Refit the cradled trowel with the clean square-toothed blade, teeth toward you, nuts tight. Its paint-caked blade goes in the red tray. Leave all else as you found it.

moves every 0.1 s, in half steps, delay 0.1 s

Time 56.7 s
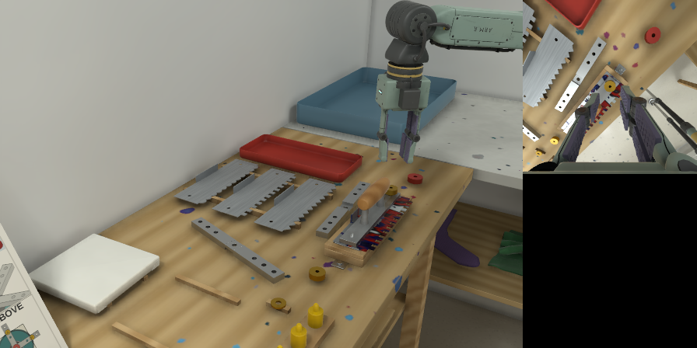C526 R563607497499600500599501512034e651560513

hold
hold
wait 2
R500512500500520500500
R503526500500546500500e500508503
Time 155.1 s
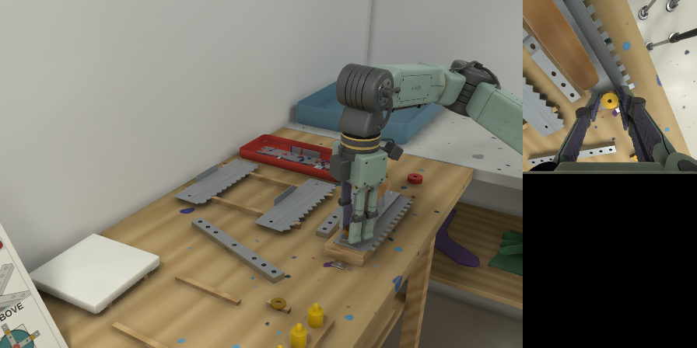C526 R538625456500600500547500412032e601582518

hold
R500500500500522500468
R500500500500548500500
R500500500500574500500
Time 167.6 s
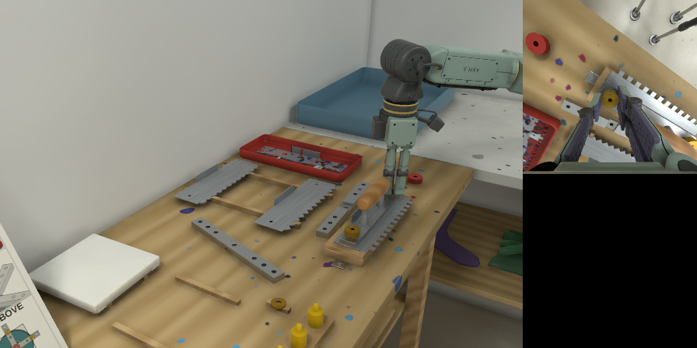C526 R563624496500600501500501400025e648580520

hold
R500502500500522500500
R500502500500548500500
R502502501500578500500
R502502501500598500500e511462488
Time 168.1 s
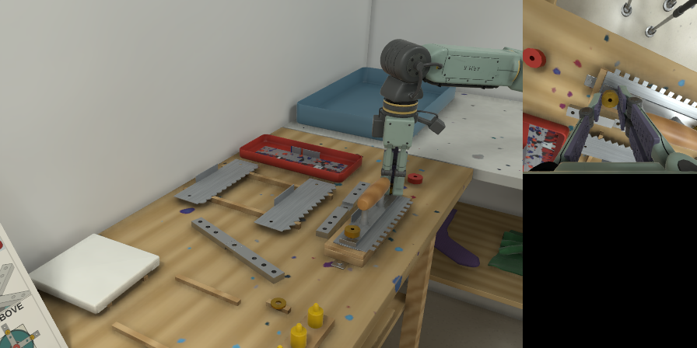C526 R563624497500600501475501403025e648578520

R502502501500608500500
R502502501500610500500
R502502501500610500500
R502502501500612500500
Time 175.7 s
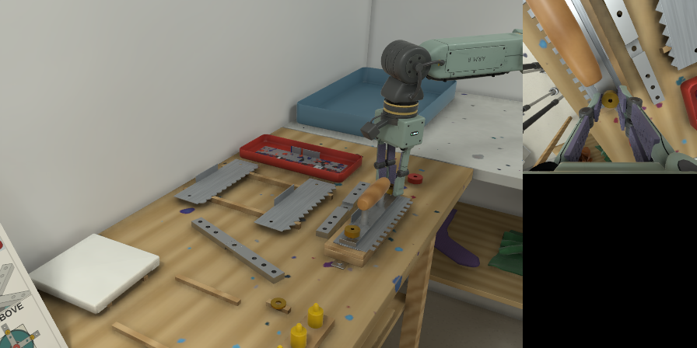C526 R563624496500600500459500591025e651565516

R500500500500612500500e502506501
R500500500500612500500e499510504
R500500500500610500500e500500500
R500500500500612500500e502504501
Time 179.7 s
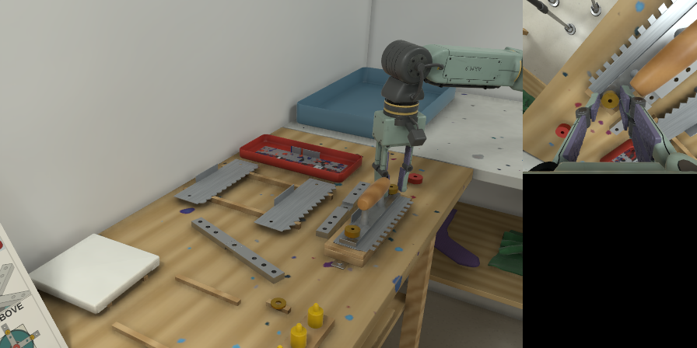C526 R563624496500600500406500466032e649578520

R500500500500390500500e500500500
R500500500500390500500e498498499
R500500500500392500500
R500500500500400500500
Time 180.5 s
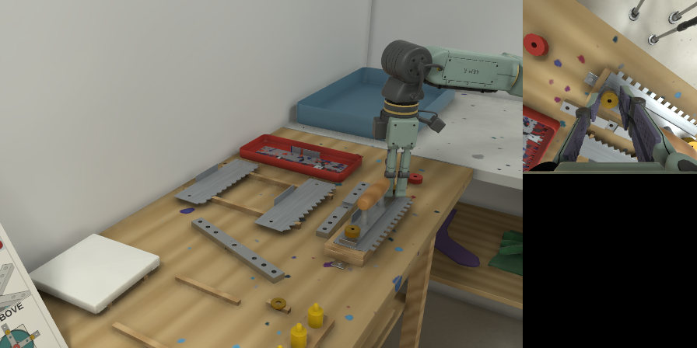C526 R563624496500600500499500400032e648582521

hold
R500500500500504500468
R500500500500522500500e505484496
R500500500500546500500
R501500498500576500500
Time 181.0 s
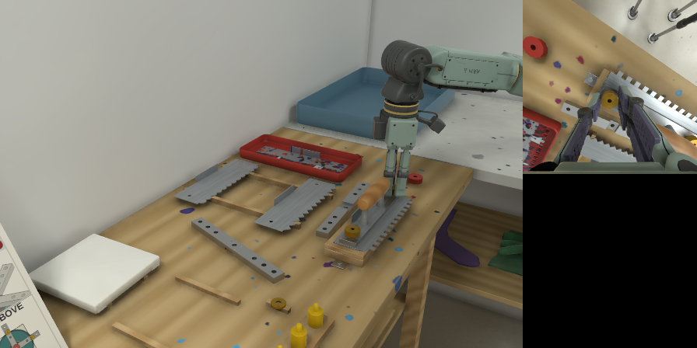C526 R563624497500600500493500400026e649580520

R501500498500598500500
R501500498500608500500
R501500498498614499500
R501500498498612499500
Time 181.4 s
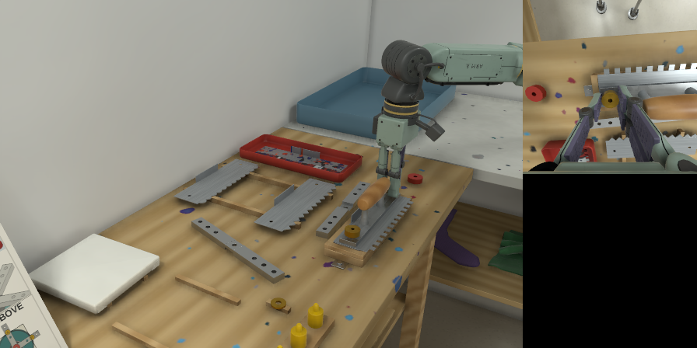C526 R563624497500600500432500426025e650573518

R500500497500612500500
R500500497500610500500e500480493
R498500499500608500500
R498500499500610500500e499502502
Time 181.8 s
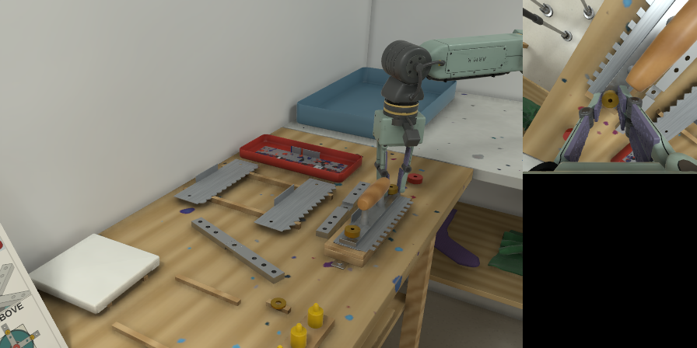C526 R563625497500600500400500501025e651566516

R500500500500610500500e500500500
R500500500500610500500e499504502
R500500500500612500500e500498500
R500500500500612500500e500506503
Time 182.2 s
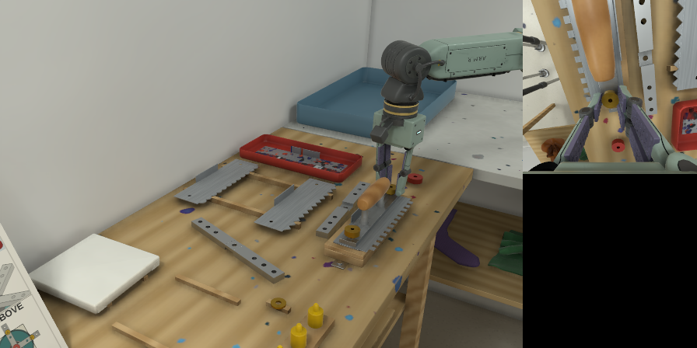C526 R563625496500600500433500575025e651565516

R500500500500612500500e501498498
R499500502500608500500e503506502
R500500500500610500500e503498500
R500500500500610500500e503504502
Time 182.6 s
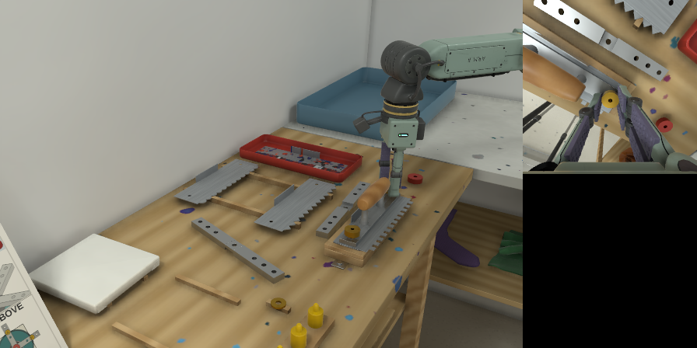C526 R563625496500600500511500599025e651566516

R502500501500612500500e504496498
R502500501500610500500e502504501
R502500501500612500500e504498498
R502500501500612500500e502504501
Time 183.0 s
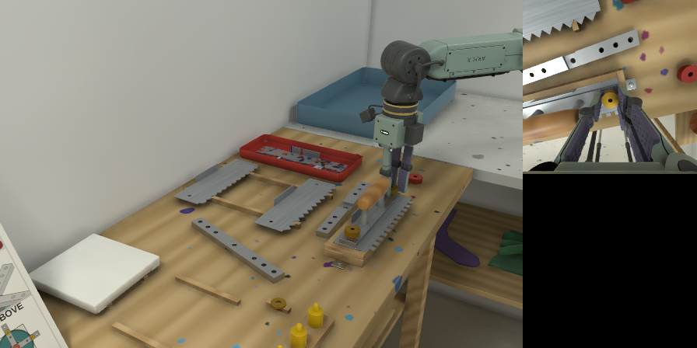C526 R563625496500600500580500559025e651565516

R502500501500610500500e503498500
R502500501500610500500e502504501
R502500501500608500500e502496497
R503500500500610500500
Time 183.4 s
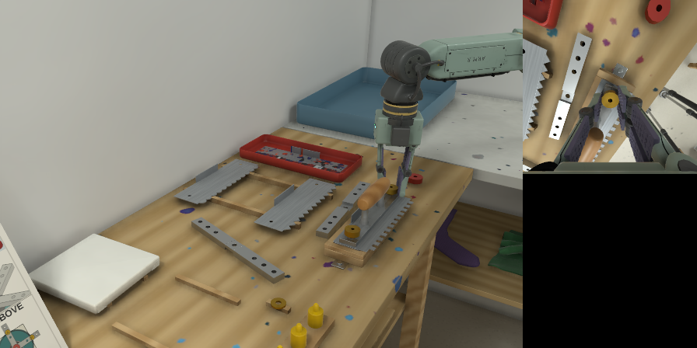C526 R563625496500600500598500479025e651566516

R503500500500602500500
R503500500500564500500e504474488
hold
hold
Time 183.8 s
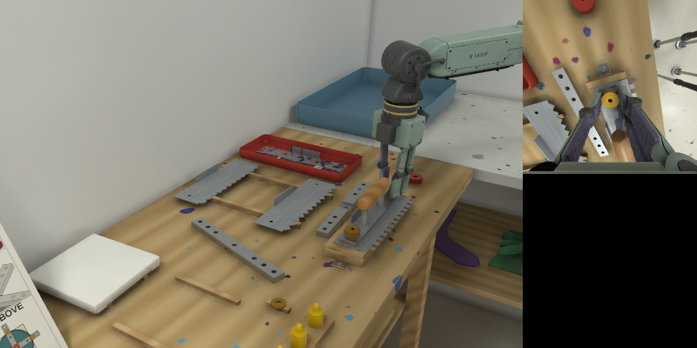C526 R563625497500600500563500422025e652559513

hold
R501500498500478500510
R501500498500452500507
R501500498500422500500
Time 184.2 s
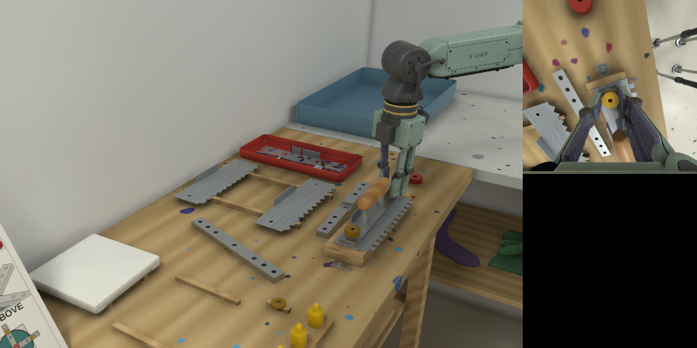C526 R563625497500600500566500425026e652560513

R500500500500400500500
R500502500500390500500e493550520
R500500500500388500500
R500500500500390500500
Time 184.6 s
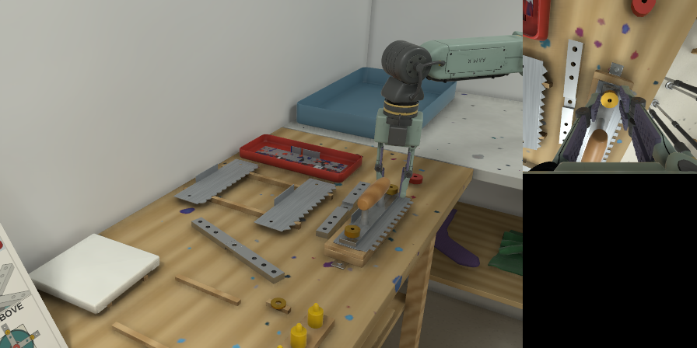C526 R563625496500600500599500484032e651569517

R500500500502392501500
R500500500500392500500
R500500500501390498500e494514505
R500500500500388500500e496508502
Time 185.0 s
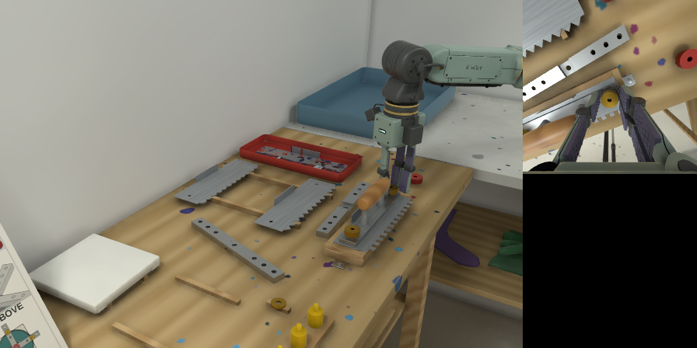C526 R563625496500600500579501562032e650577519

R500500500500392500500e500498500
R500500500500390500500e500498500
R500500500500390500500e497502500
R498500499500388500500e503496500
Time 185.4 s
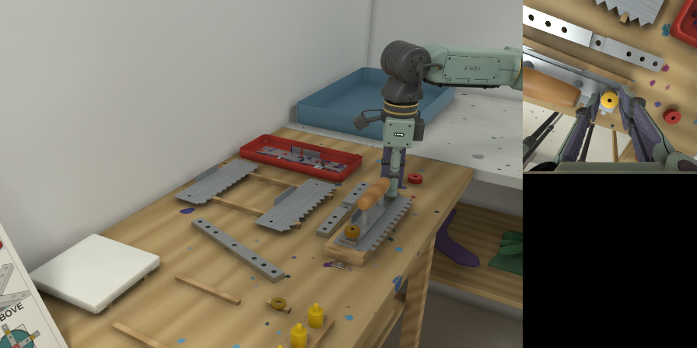C526 R563625497500600500508500600032e649577520

R500500500500388500500
R500500500500390500500e501494498
R500500500500392500500
R500500500500390500500e501494498
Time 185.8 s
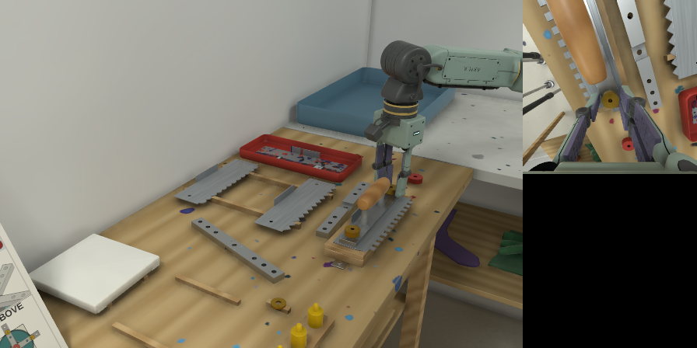C526 R563625496500600500431500572032e649578520

R500500500500388500500e501494498
R500500500500392500500e499506502
R500500500500392500500e503498500
R500500500500390500500
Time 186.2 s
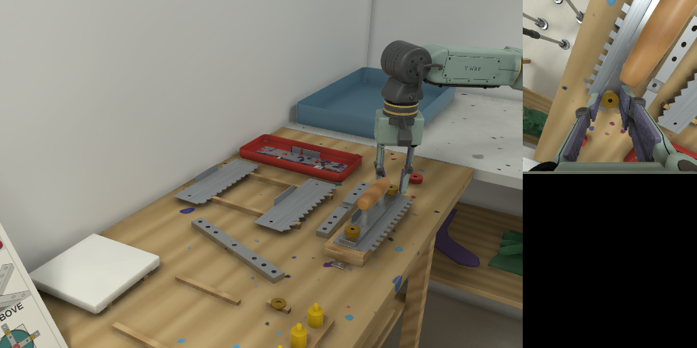C526 R563625496500600500400500498032e649578520

R500500500500388500500e501494498
R500500500500390500500e501496498
R500500500500390500500
R500500500500392500500
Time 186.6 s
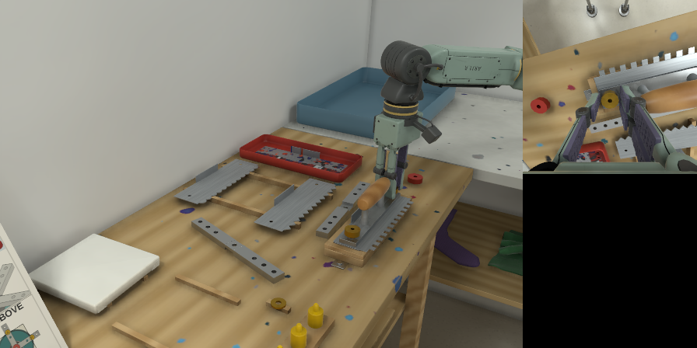C526 R563625496500600500435500424032e649577520

R500502500500398500500
R500500500500436500500
R500500500500478500500
hold
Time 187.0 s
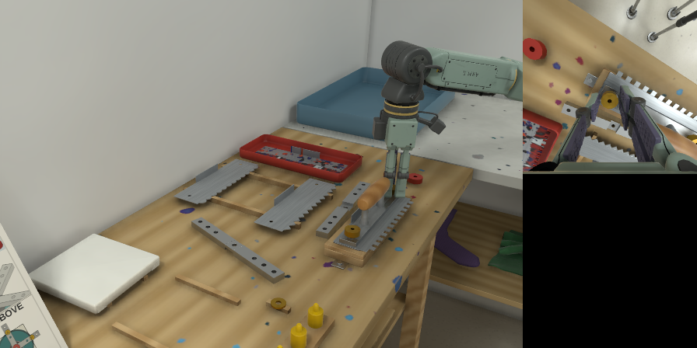C526 R563625496500600500497500400032e648585521

hold
R500500500500522500468
R500500500500548500500
R500500500500578500500e512434484
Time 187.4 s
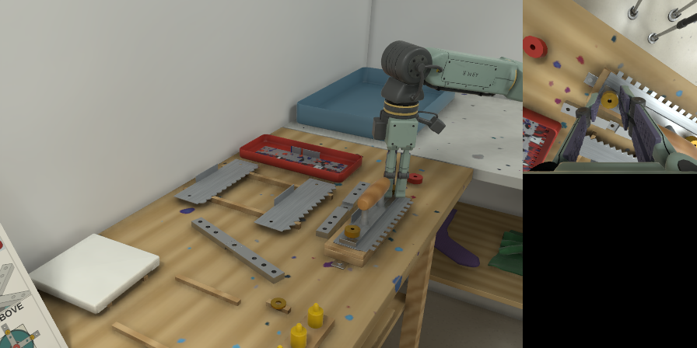C526 R563625496500600500492500400032e648584521

R500500500500598500500e518418479
R501498498500610500500
R501498498500612500500e506468489
R501498498500610500500
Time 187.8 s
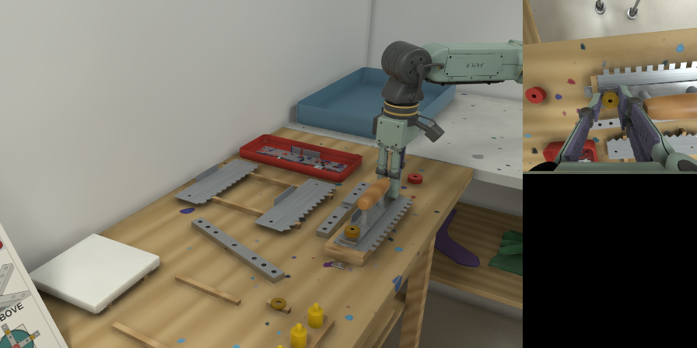C526 R563625497500600500431500428025e651571518

R498498499500610500500
R498500499500610500500e501468488
R500500500500608500500e498496499
R500500500500608500500e499502502
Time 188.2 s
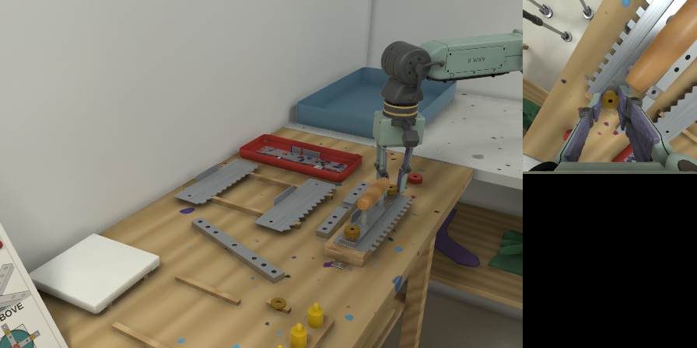C526 R563625496500600500400500503025e651565515

R500500500500608500500e500504503
R500500500500610500500e500500500
R500500500500612500500e502504501
R500500500500612500500e503500500
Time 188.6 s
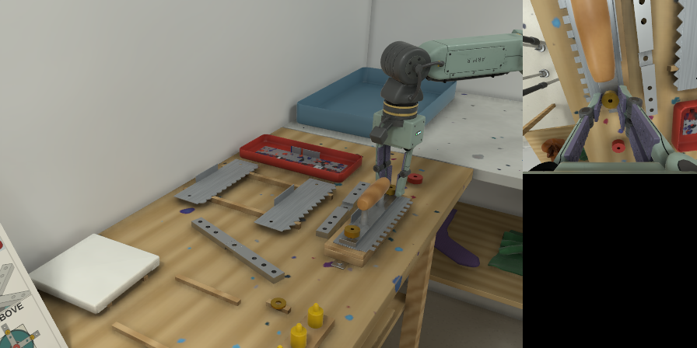C526 R563625496500600500434500575025e651565516

R500500500500610500500e502502501
R502500501500608500500e503500500
R502500501500608500500e500502500
R502500501500610500500e503500500
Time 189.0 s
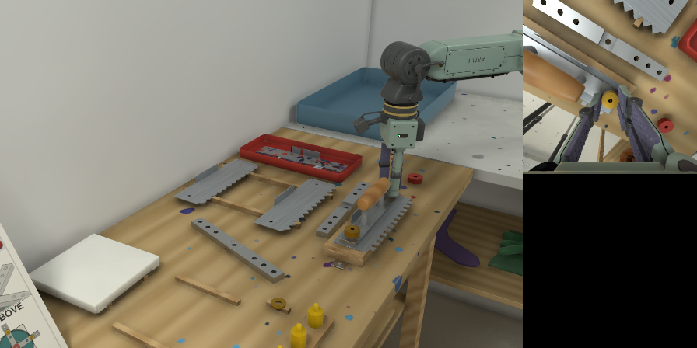C526 R563625496500600500511500599025e651565516

R502500501500612500500e504490495
R502500501500608500500e502494497
R502500501500612500500e502494497
R502500501500610500500e502504501
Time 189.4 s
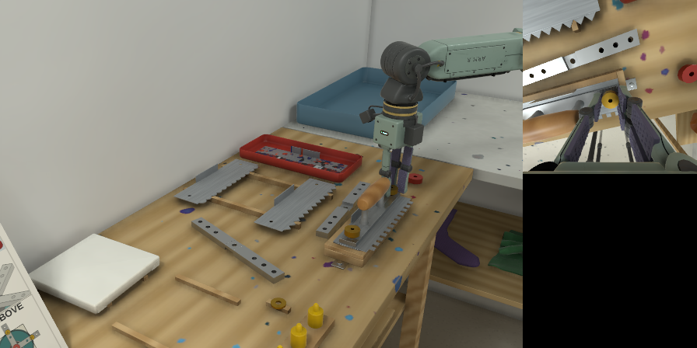C526 R563625496500600500581500559025e651565515

R502500501500610500500e501514506
R502500501500612500500e502506501
R503500500500612500500e504490495
R503500500500612500500e501498498
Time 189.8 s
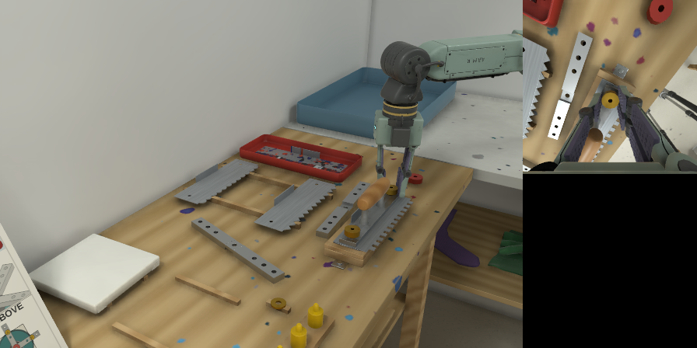C526 R563625496500600500598500481025e651566516

R503500500500602500500
R503500500500562500500
R503500500500522500500
hold
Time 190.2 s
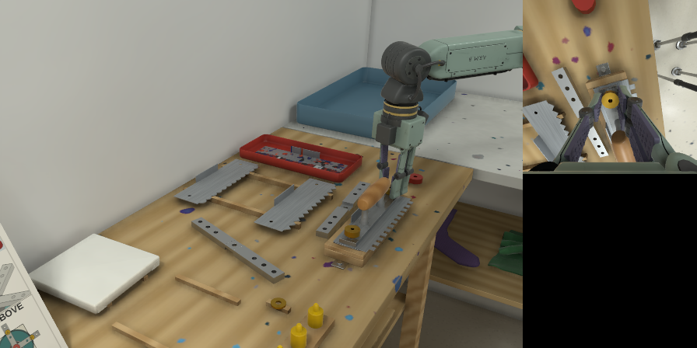C526 R563625497499600500563501422025e652563514

hold
R501500498500476500510e498514506
R501500498500450500507
R501500498500424500500
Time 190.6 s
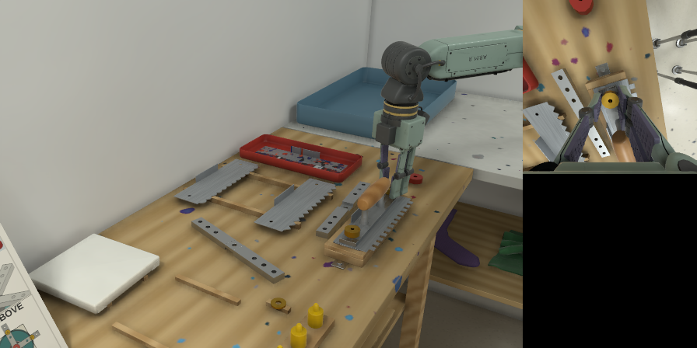C526 R563625496500600500567500426027e652563515

R500500500501400498500e495542516
R500500500500390500500
R500500500500392500500
R500500500500390500500
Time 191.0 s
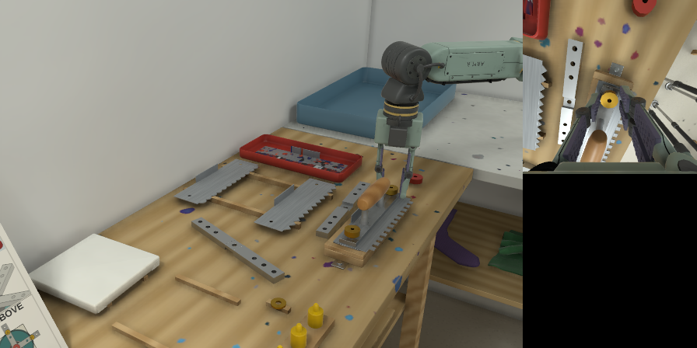C526 R563625496500600500599500485032e651572518

R500500500500390500500
R499500502500390500500e496506502
R500500500500390500500
R501500498500388500500e498494499
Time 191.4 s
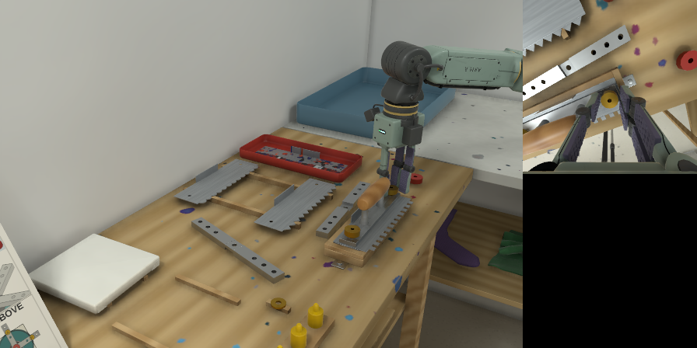C526 R563625497500600499578501562032e649578520

R500500500500390500500
R500500500502390501500e501496498
R498500499500390500500e501492498
R500500500500392500500e497500500
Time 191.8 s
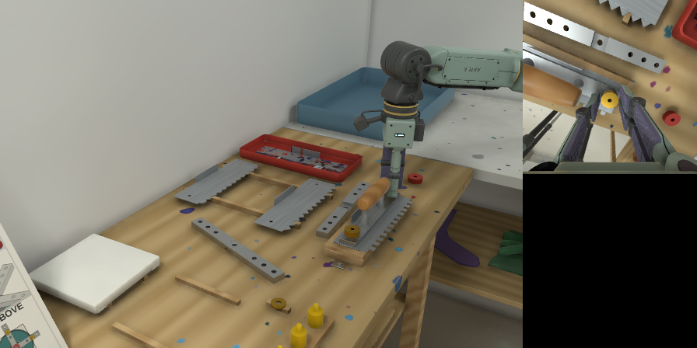C526 R563625496500600500505500600032e649578520

R500500500500390500500e503496500
R500500500500390500500
R500500500500388500500e501496498
R500500500500388500500e503498500
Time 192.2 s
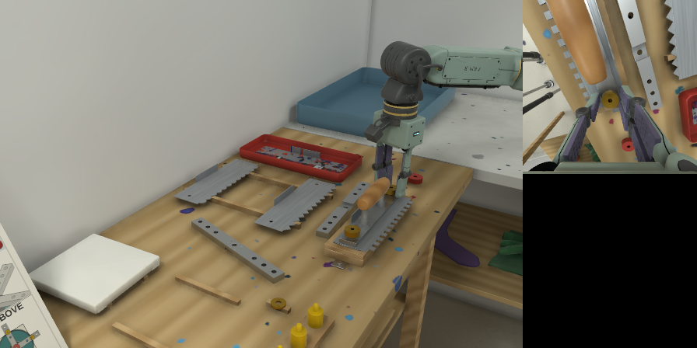C526 R563625496500600500430500572032e649578520

R502500501500390500500e499508502
R500500500500392500500e500500500
R500500500500388500500
R500500500500390500500e501494498
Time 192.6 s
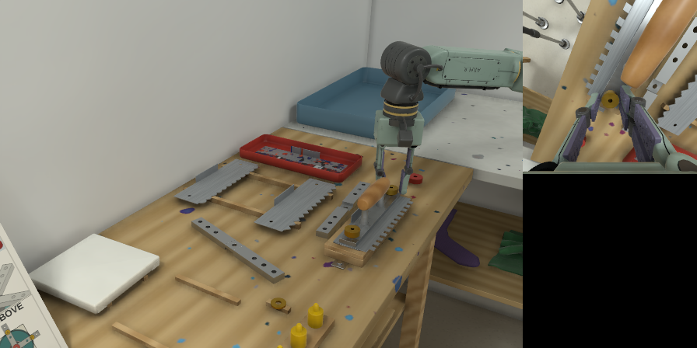C526 R563625497500600500400500496032e649578520

R498500499500390500500e503494500
R500500500500390500500e501494498
R500500500500388500500e500500500
R500500500500390500500
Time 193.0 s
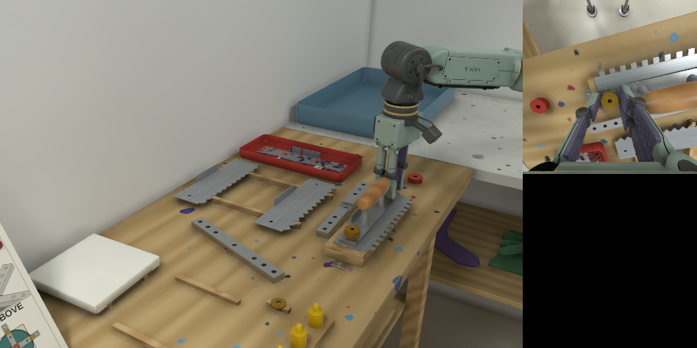C526 R563625496500600500435500424032e649578520

R500500500500398500500
R500500500500436500500
R500500500500478500500
hold
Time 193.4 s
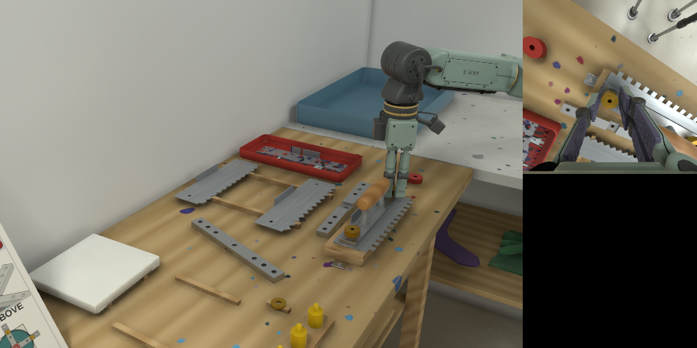C526 R563625496500600500499500400032e648582521

hold
R500500500500522500468
R500500500500548500500
R500500500500574500500e509466492
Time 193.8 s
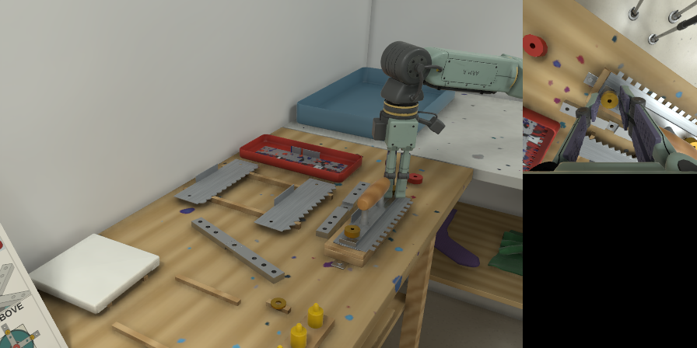C526 R563625496500600500494500400030e648582521

R501500498500596500500
R501500498500602500500
R500500500500604500500
R498500499500606500500
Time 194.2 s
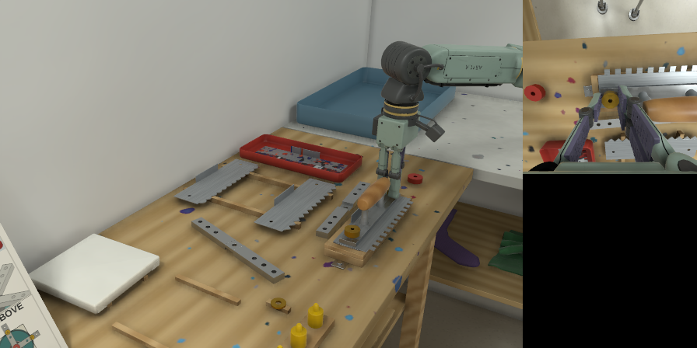C526 R563625497500600500435500424025e650574519

R498500499500606500500
R500500500500604500500
R500500500500606500500e502482494
R500500500500606500500e500492497
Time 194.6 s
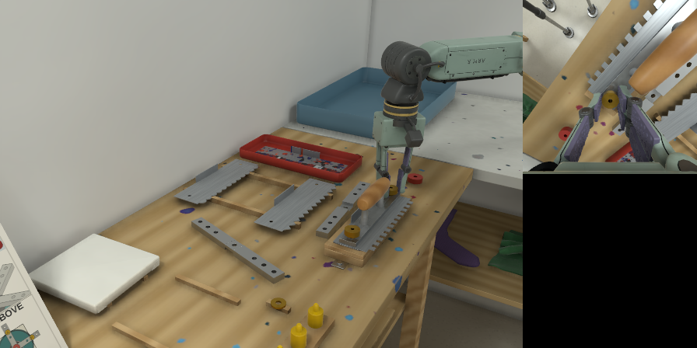C526 R563625496500600500400500494025e651566516

R500500500500606500500e499506502
R500500500500606500500e501498498
R499500502500604500500e500498500
R500500500500606500500e500498500
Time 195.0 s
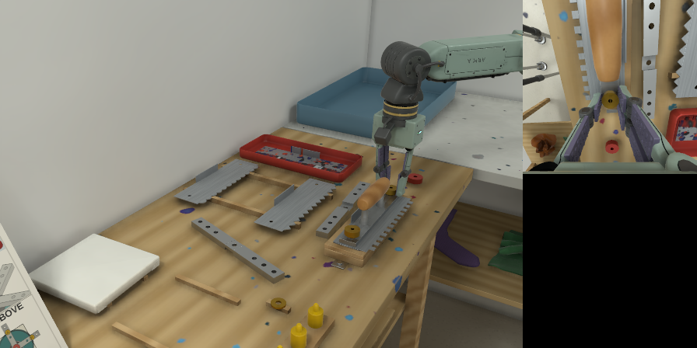C526 R563625496500600500425500567025e651565516

R500500500500604500500e502504501
R502500501500606500500e501500498
R502500501500604500500e502504501
R502500501500606500500e502502501
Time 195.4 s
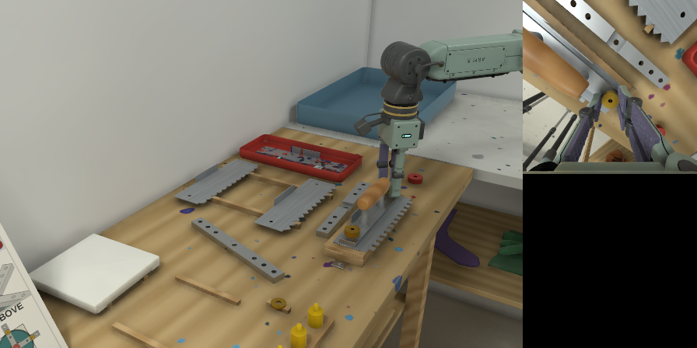C526 R563625496500600500495500600025e651565516

R502500501500606500500e502492497
R502500501500606500500e501498498
R502500501500610500500e501498498
R503500500498608499500e502504501
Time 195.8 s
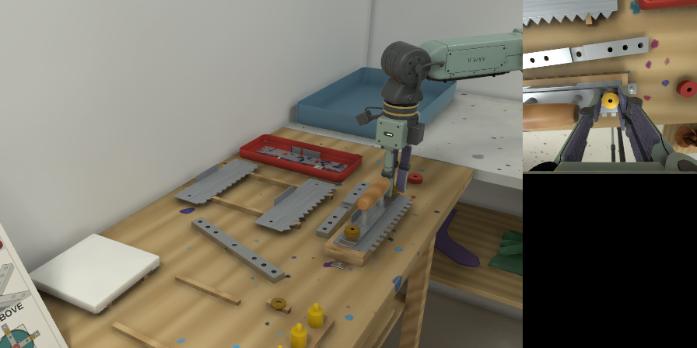C526 R563625496500600500567500574025e651565516

R502500497498606499500e500500500
R502500497498606499500e499504502
R502500497498610499500e501490496
R501500498500608500500e500500500
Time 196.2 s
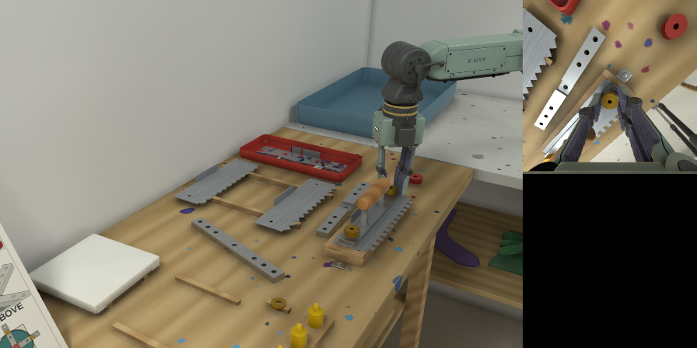C526 R563625497500600500600500504026e651566516

R502500501500602500500e501498498
R501500498500564500500
R500500497498524499500
R500500497
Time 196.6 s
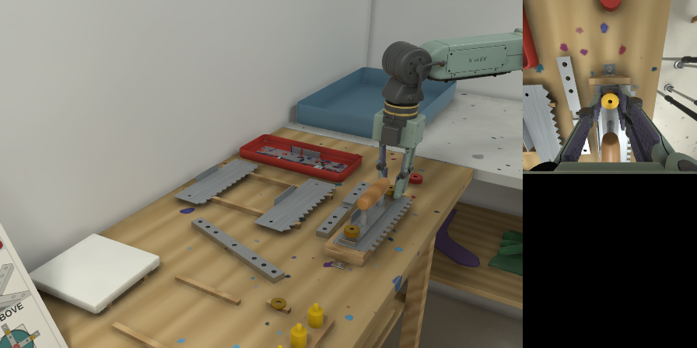C526 R563625497499600501581501442025e652564515

hold
R500500497500506500500
R500500497500526500500
R500500497499542502500
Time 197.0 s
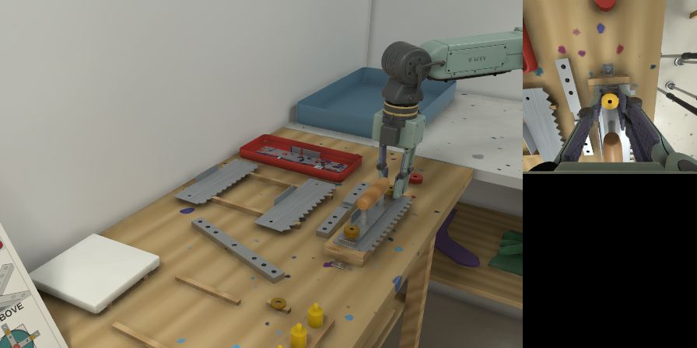C526 R563625497500600501580500439025e652564515

R500500497499534502500
R500500500
R503500500498504499500
hold
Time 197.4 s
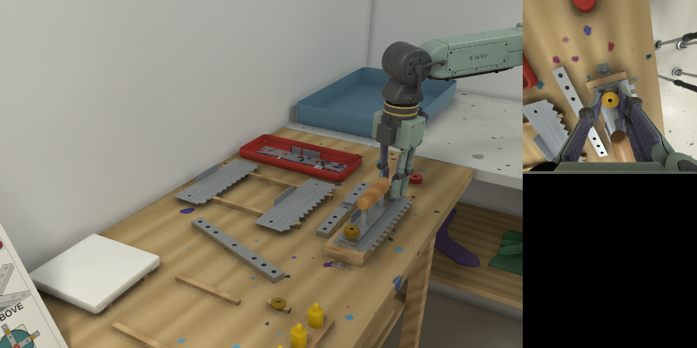C526 R563625496499600500566501425025e652561514

R503500500500502497510
R503500500500502497509
R502500501500500500500
hold
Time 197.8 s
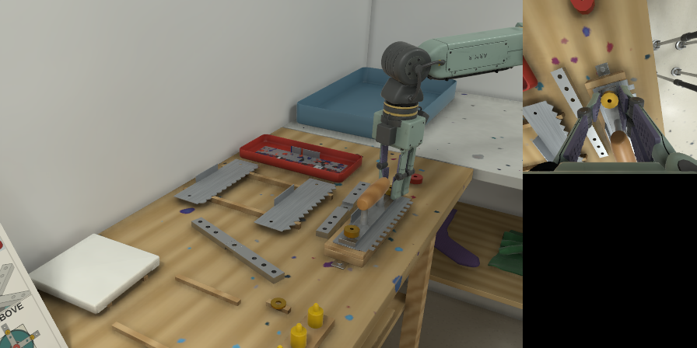C526 R563625496500600500565500424032e652561514

R500496500
R498480499
R500460500
R500438500e500482493
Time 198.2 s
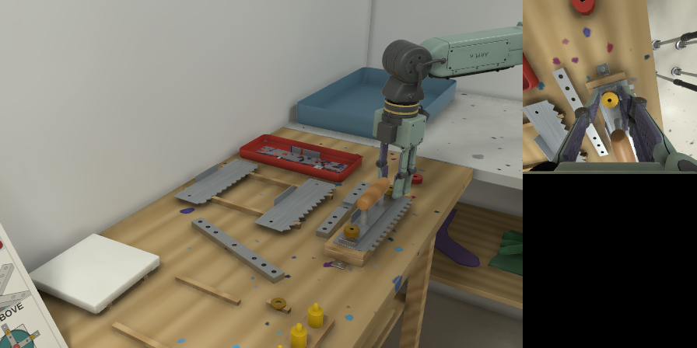C526 R563623496499600500565501424034e652560513

R500428500
R500438500
R501458498
R500476500
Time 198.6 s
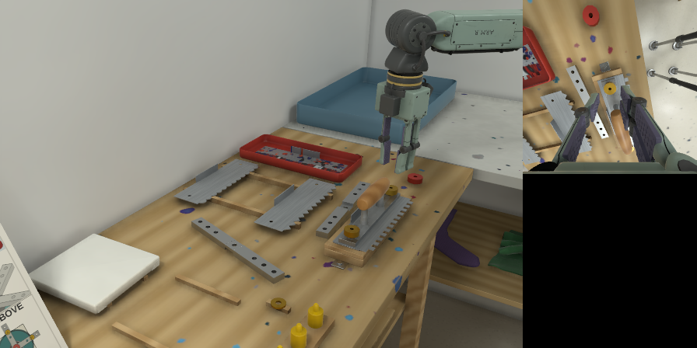C526 R563610496499600500565501424034e652555511

hold
hold
hold
R501480498500500500540
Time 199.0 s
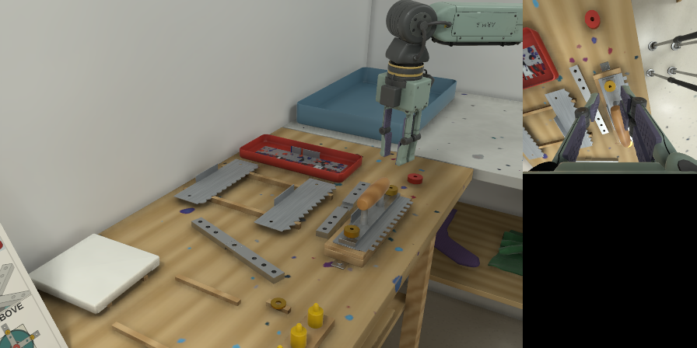C526 R563607496500600500565500424034e652554510

R504458498500500500540
R512444491500500500540
R521440486500500500540
R529444482498500499540e519486484
